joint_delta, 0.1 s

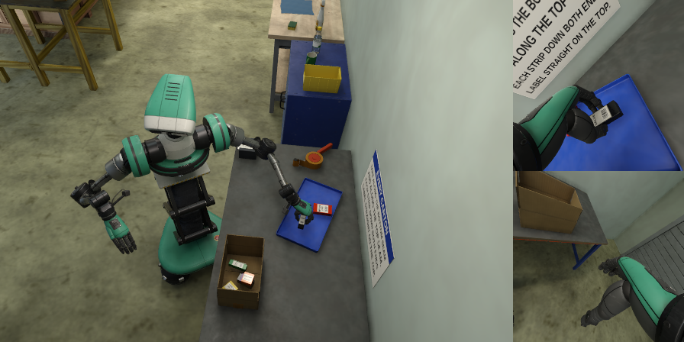R joints 0 59 36 132 75 -95 9, 379 -350 1079, 0 0 -100, 97 26 0, 96, tips 15 -10 123, 21 104 124, 4 104 126, -12 105 122, -28 103 103. L joints 18 55 -11 98 24 -80 62, 509 479 876, 0 1 -100, -66 -75 -1, 26, tips 14 -26 124, 23 -67 125, 6 -67 125, -10 -42 56, -22 -42 51. Torso joints 278. Base. Camera 1302 -220 2457, -58 30 -76, 43 90 3

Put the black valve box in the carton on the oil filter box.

R500500501500500500500499t500500500i500501500r500500500l500500500 L555483473540522466449485t501485496i499508498m500508497r500498499l500500500 B500500500
